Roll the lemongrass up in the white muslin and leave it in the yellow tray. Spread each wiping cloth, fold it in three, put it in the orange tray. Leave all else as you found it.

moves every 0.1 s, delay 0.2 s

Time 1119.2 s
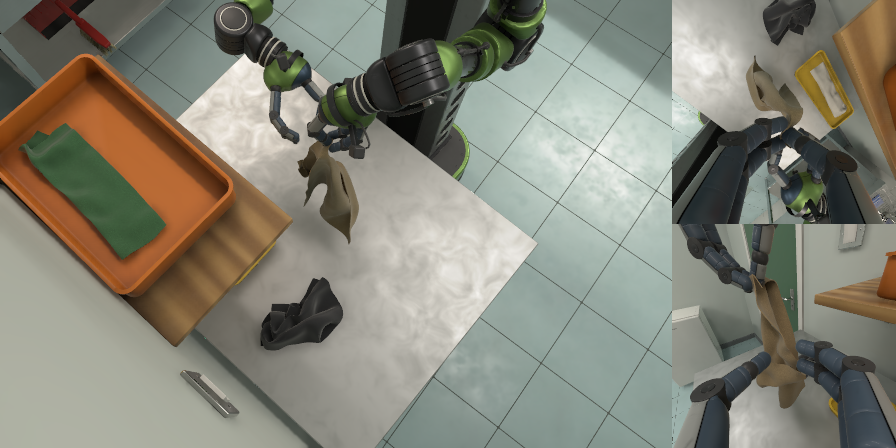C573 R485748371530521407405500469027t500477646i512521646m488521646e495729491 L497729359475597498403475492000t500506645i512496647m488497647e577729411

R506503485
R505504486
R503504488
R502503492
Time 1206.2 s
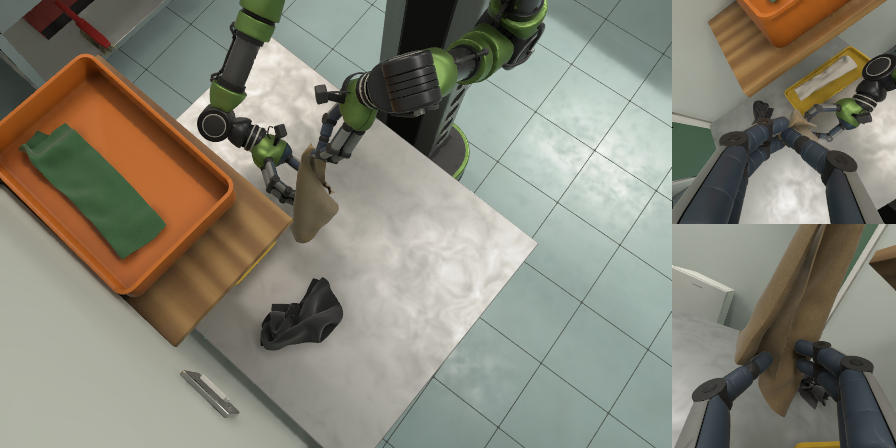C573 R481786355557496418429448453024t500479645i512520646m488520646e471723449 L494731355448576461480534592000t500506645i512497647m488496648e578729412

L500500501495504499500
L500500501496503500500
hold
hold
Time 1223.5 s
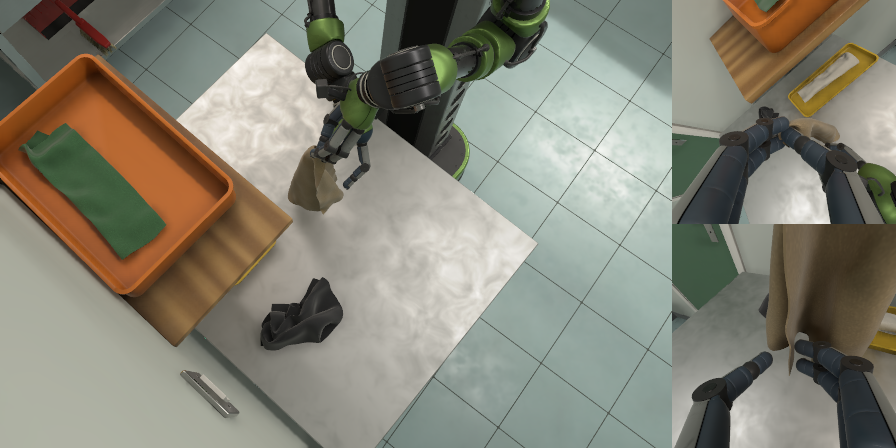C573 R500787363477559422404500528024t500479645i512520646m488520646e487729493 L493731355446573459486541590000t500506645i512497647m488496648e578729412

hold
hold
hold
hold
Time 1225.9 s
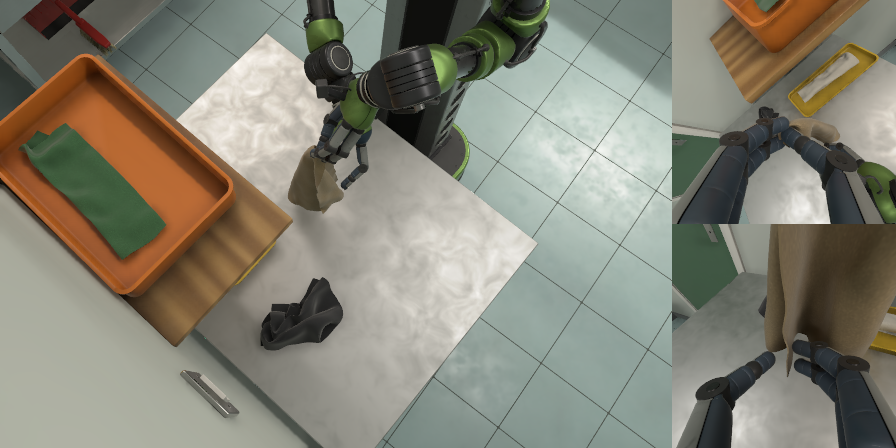C573 R499787363477559422404500528016t500483645i512516646m488517646e487729493 L493731355446573459486541590000t500506645i512497647m488496648e578729412

R498500501t500505500i500495500m500495500
Rt500505500i500495500m500495500
R499500502t500505500i500495500m500495500
R499500502t500505500i500495500m500495500
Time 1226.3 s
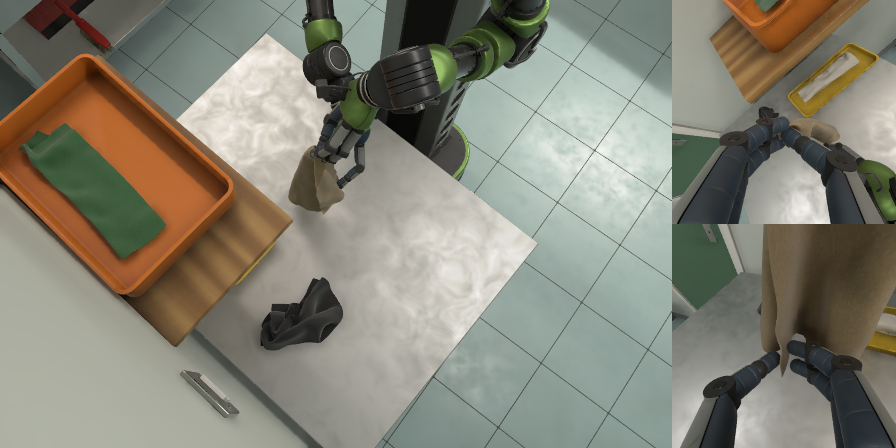C573 R498787363477559422404500528005t500489645i512510647m488512646e487729493 L493731355446573459486541590000t500506645i512497647m488496648e578729412

Rt500505500i500495500m500495500
Rt500505500i500495500m500495500
R500499501t500506499i500493499m500495500
Rt500502499m500494500
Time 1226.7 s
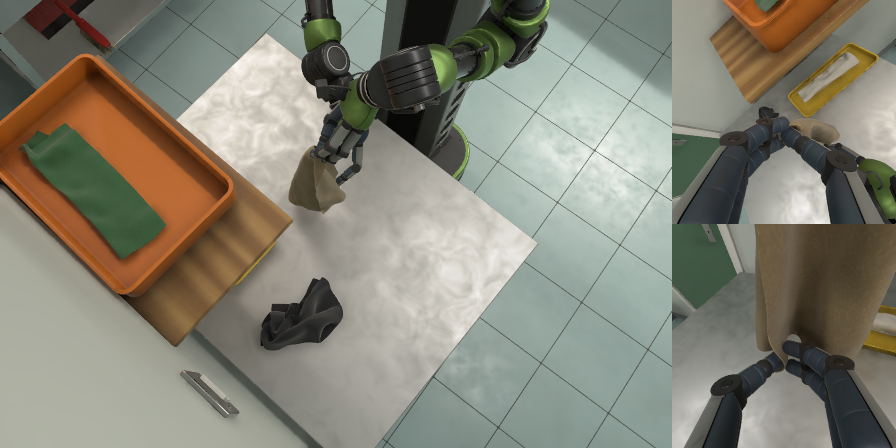C573 R498787363477559422404500528000t500493646i512507648m488507647e487729493 L493731355446573459486541590000t500506645i512497647m488496648e578729412

Rt500509496i500492497m500495498
Rt500519491i500485493m500488494
Rt500527484i500479488m500482489
Rt500528482i500477487m500480488
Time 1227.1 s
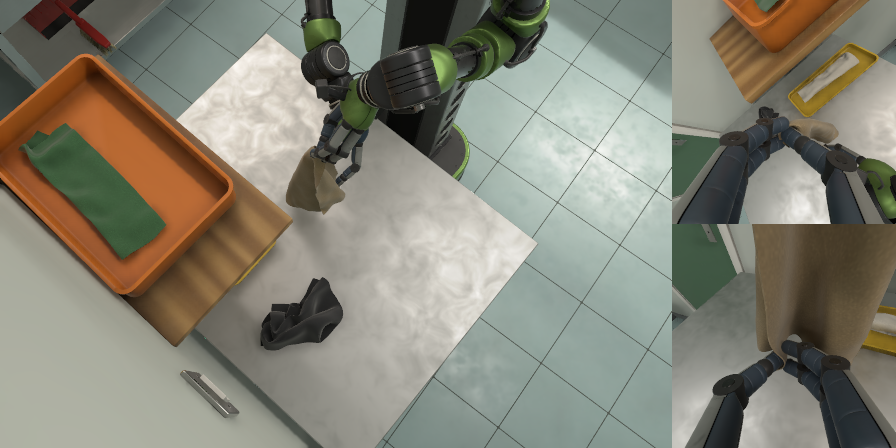C573 R498787363477559422404500528000t500493647i512506648m488504648e487729493 L493731355446573459486541590000t500506645i512497647m488496648e578729413

Rt500527483m500480489
hold
hold
hold
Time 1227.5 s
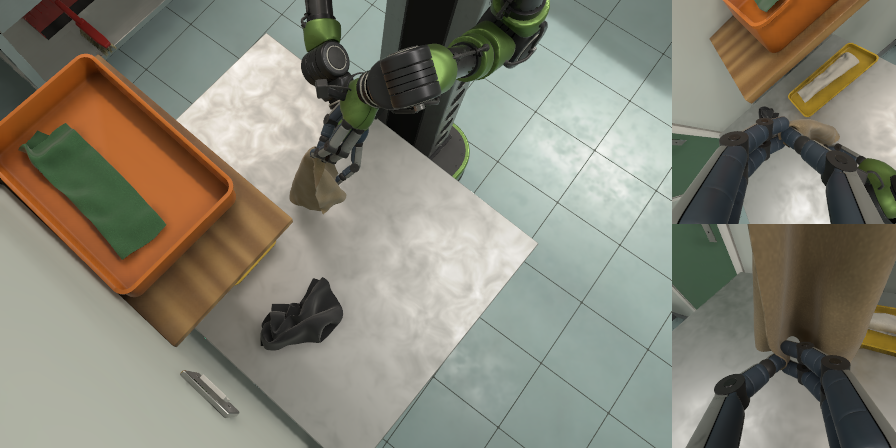C573 R498787363477559422404500528000t500496646i512505648m488503646e487729493 L493731355446573459486541590000t500506645i512497647m488496648e578729413

R497499503501499502500 L501500500498501500500
R492499506503498504500 L501500499495502500500
R485498509506497507500 L501501497493504499500
R479498511508496509500 L501502495491505498500
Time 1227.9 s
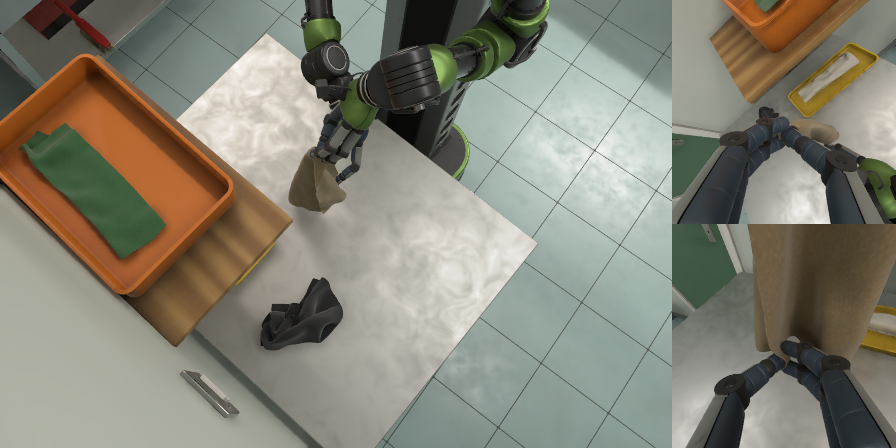C573 R497787364477559423404498527000t500496646i512505648m488503646e487728494 L493731354446573458487542590000t500506645i512497647m488496648e579729413

R476497513510495511500 L501503494491505498500
R475496513510495512500 L501504494491505498500
R475495513510495512500 L501505495491505497500
R476495513510495512500 L502506495491505497500
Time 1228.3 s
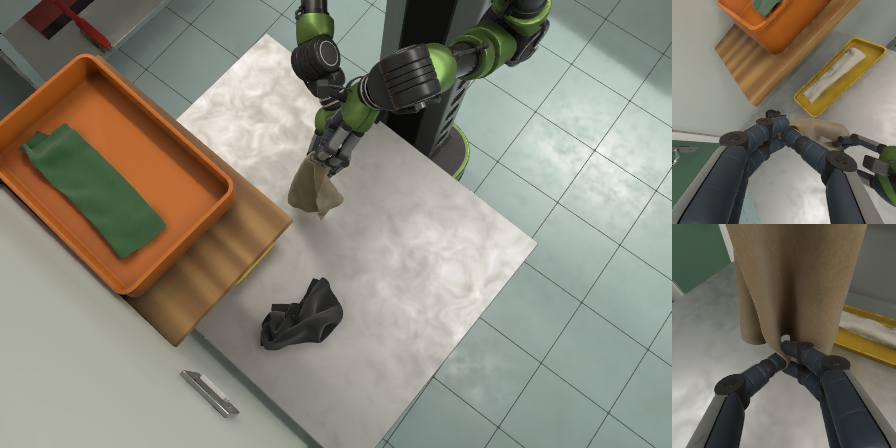C573 R490787367474564427403486522000t500496646i512505647m488503646e489728496 L493732352444569454492551586000t500506645i512497647m488496648e579729414

R476494513510495512500 L501507495491505497500
R476493513510495512500 L501507495491505497500
R476492512510495512500 L500507495491505496500
R476492512510495512500 L500508496492505496500
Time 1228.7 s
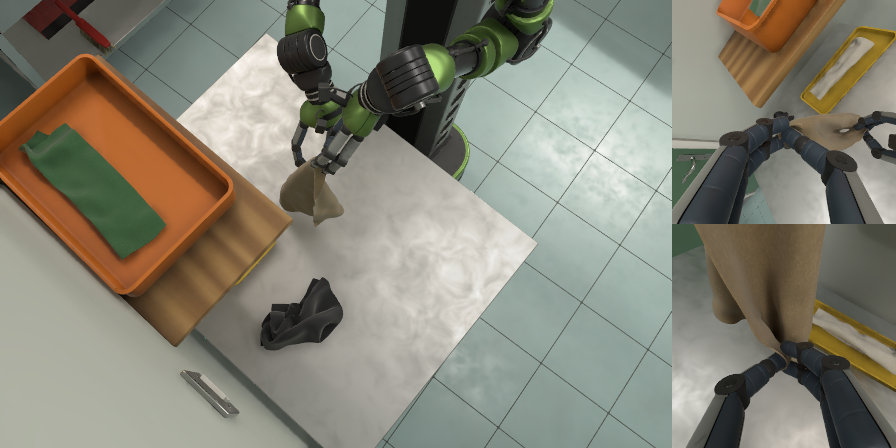C573 R482785372470568433405470513000t500496646i512505647m488503646e490728496 L493734350444566450499560580000t500506645i512497647m488496647e581729414

R476491511510495512500 L500509496492505496500
R477491511510495511500 L500510496492505496500
R477490510510495511500 L500510496493505495500
R478489510510495512500 L500510497493505495500
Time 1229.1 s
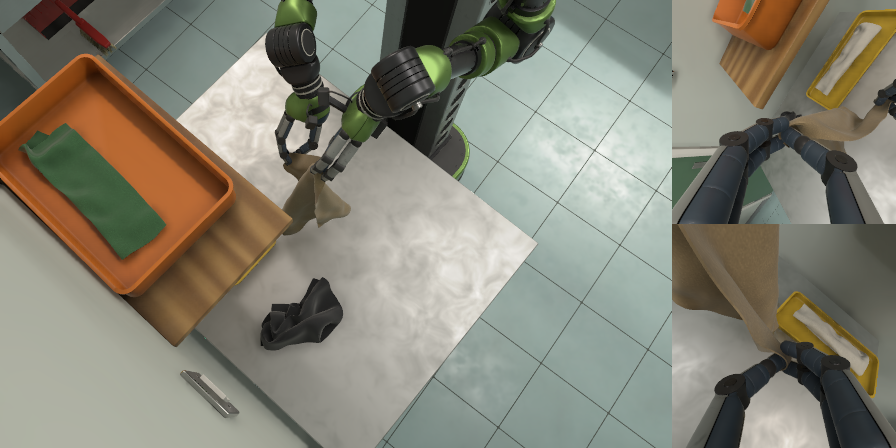C573 R473782376464571439410456502000t500497645i512505647m488503646e491728495 L493737348443564447507567574000t500506645i512497647m488496647e582729415

R478488509510495512500 L499511497493505495500
R479488509510495512500 L499512498494504494500
R479488509510495512500 L498512498494504494500
R479488509511495512500 L497513498494505494500
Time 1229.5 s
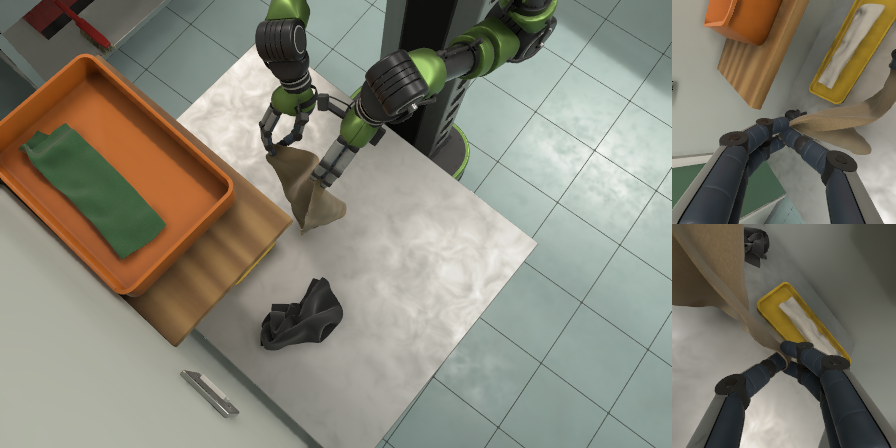C573 R465779379458572445417445490000t500497645i512504647m488503646e491729492 L493741347444562445515572567000t500506645i512497647m488496647e583729415

R479486508510495512500 L497514499495505494500
R480486507510495512500 L497514499495505493500
R480486507510495512500 L497514500495505493500
R481485507510495512500 L496514501496505493500
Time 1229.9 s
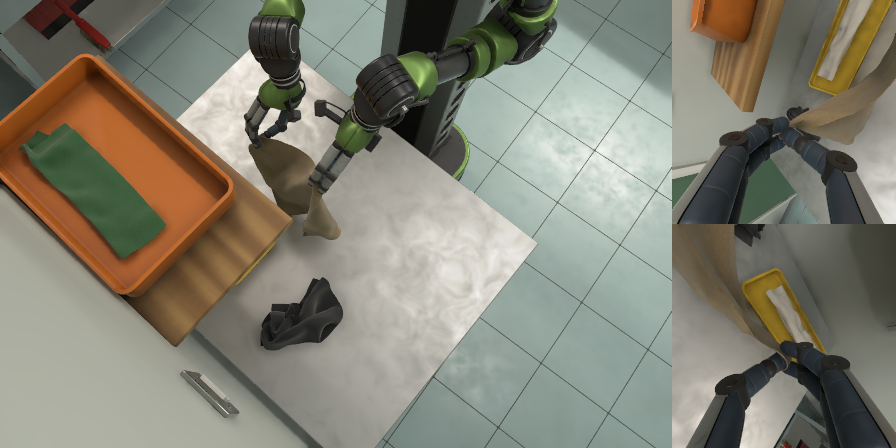C573 R457775382451572451426436478000t500497645i512504647m488503646e491729489 L492746346446563444524575561000t500506645i512497647m488496647e582729414

R481484506510495512500 L496515501496505493500
R482484506510495512500 L496515501496505493500
R482485506510495512500 L495516501496505492500
R483484505510495512500t500524485 L494516502497505492500
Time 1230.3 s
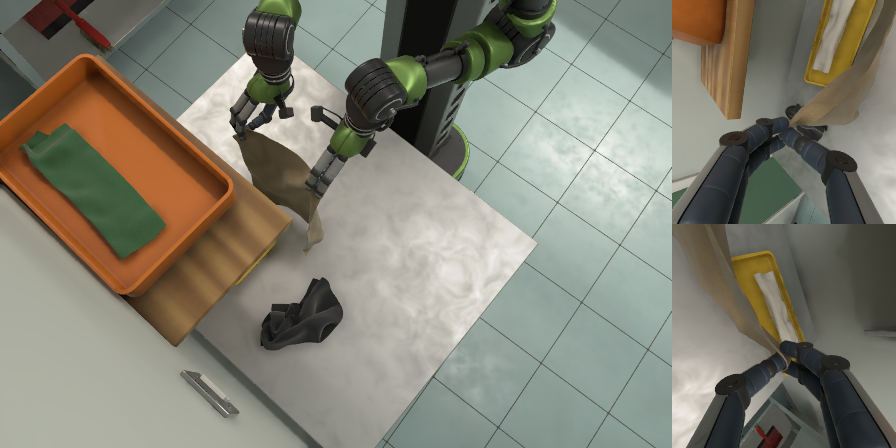C573 R450770384445571456438430466000t500497645i512504647m488504646e490729486 L490751345448564444534576556000t500506645i512497647m488496647e581729412

R484483504510495512500 L494516503497505492500
R485484504510496511500 L494516503498505492500
R488486503508496509500 L494513503499505493500
R491490502506497507500 L496509503500504495500
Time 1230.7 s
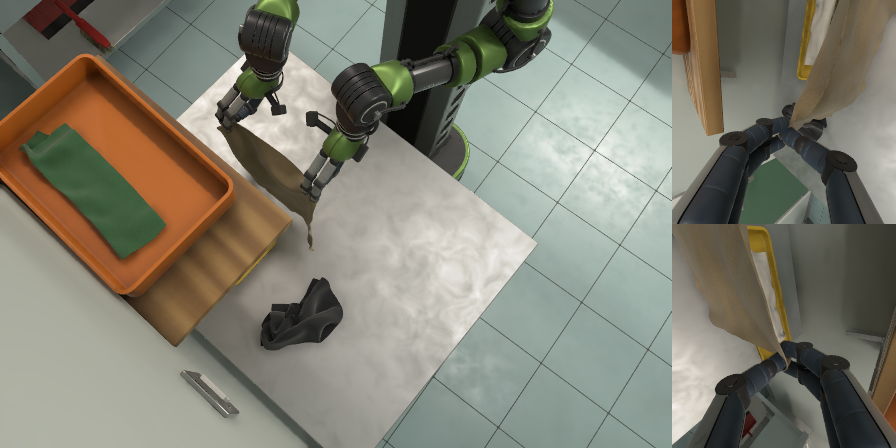C573 R444764386438568461450427453000t500498645i512504647m488504646e489730482 L488757346451567445544574550000t500505645i512497647m488496647e579729410

R495494502 L498505502500502497500
hold
R501498501501500501500
hold
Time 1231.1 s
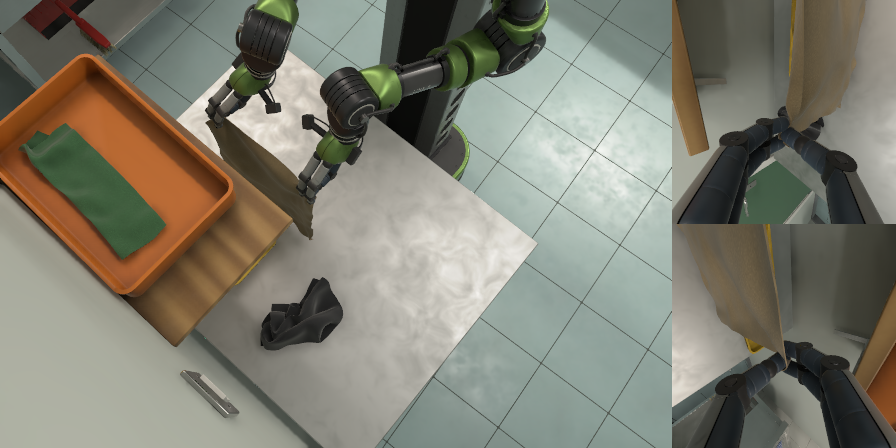C573 R441761387434565463457427447000t500498645i512504647m488504646e489730480 L486761346452570446551572548000t500505645i512497647m488496647e577729409

hold
hold
hold
hold
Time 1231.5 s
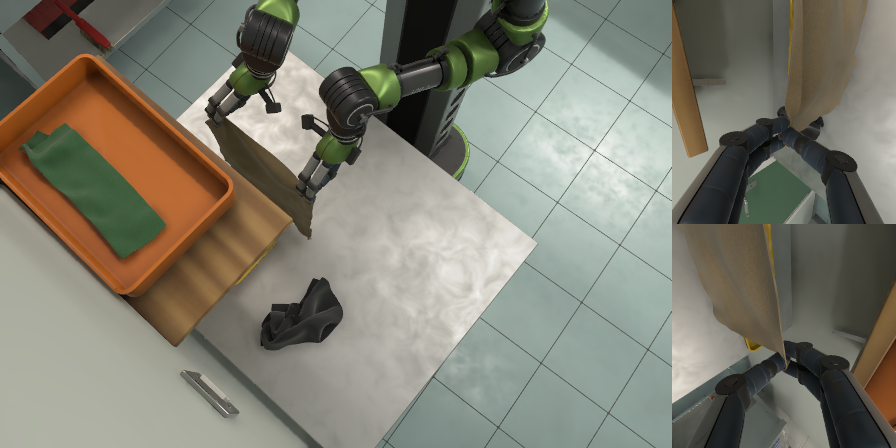C573 R441761387434565464458427446000t500498645i512504647m488504646e489730480 L487761346452570446551572548000t500505645i512497647m488496647e577729409

hold
hold
hold
hold
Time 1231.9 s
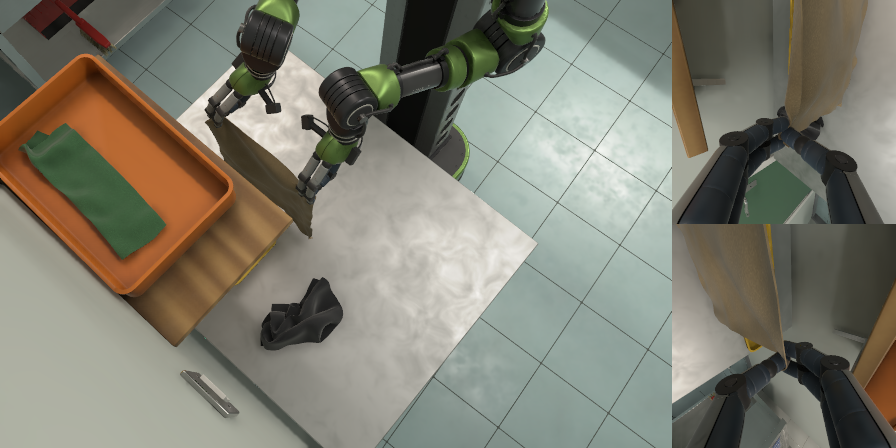C573 R441761387434565464458427446000t500498645i512504647m488504646e489730480 L486761346452570446551572548000t500505645i512497647m488496647e577729409

hold
hold
hold
hold
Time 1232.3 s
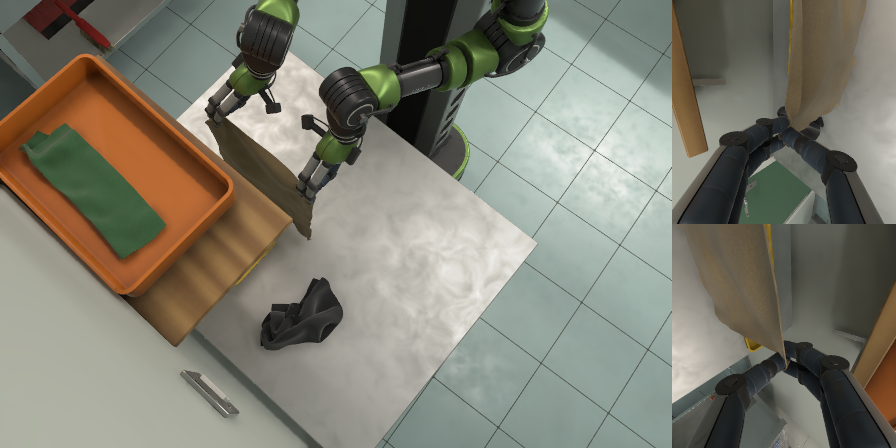C573 R441761387434565464458427446000t500498645i512504647m488504646e489730480 L486761346452570446551572548000t500505645i512497647m488496647e577729409

hold
hold
hold
hold
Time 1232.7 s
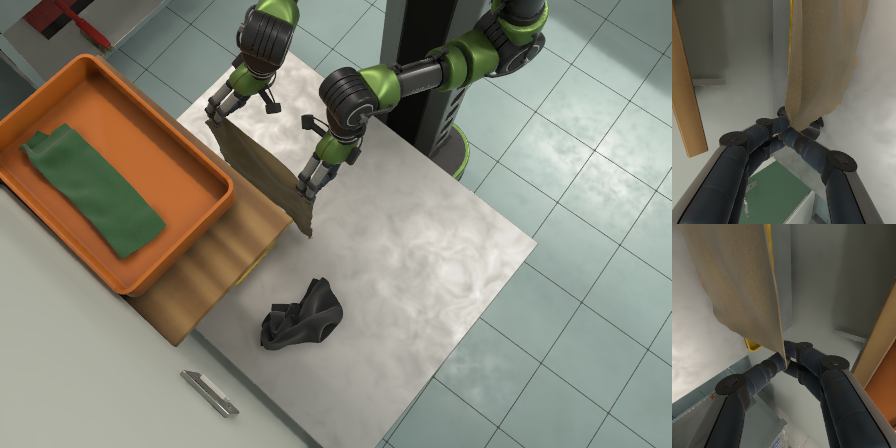C573 R441761387434565464458427446000t500498645i512504647m488504646e489730480 L486761346452570446551572548000t500505645i512497647m488496647e577729409

hold
R500503501 L501503501
R500507501500500499500 L501507501501500499500
R501512502501500498500 L501512502
R502516502502501498500 L502516503502499499500
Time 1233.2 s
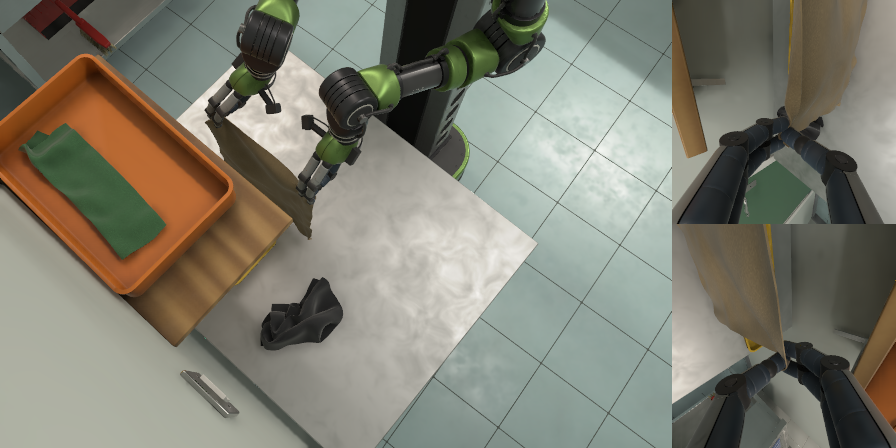C573 R441762387434566464457427446000t500498645i512504647m488504646e489730480 L487762346453570447551571548000t500505645i512497647m488496647e577729409

R503518503502501498500 L503518504
R504519504502501498500 L504519505502499499500
R507522508502500498500 L507522508
R511526513501500498500 L510526512502500499500
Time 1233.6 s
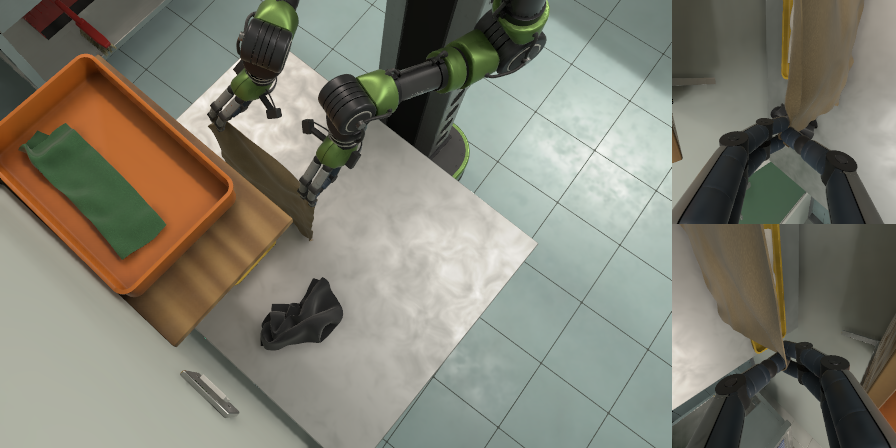C573 R441768387435568466455429445000t500498645i512504647m488504646e489730480 L487768347454572447551570550000t500505645i512497647m488496647e578729410

R515527518501500498500 L515528517
R518527522 L518527521501500499500
R520526523501499499500 L520526524501500499500
R520525524501499499500 L521524524
